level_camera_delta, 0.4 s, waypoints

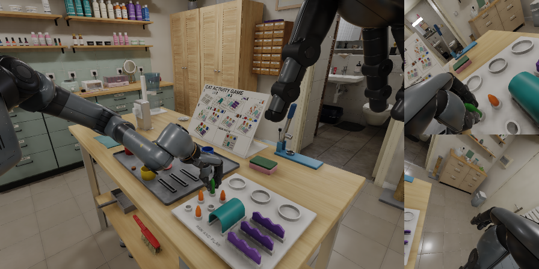R 128 54 202, 0 100 0, 99 0 12, 96, tips 17 -13 122, 29 106 123, 6 107 125, -18 107 121. L 27 407 571, 7 100 2, -75 6 -66, 5, tips 17 -35 123, 24 -58 124, 6 -55 124, -14 -43 56. Camera 1319, -1 38 93, 100 1 0

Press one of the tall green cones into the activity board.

R504502501500500500500 L499499499499500502495t506461479i498522490m500518489r500500500
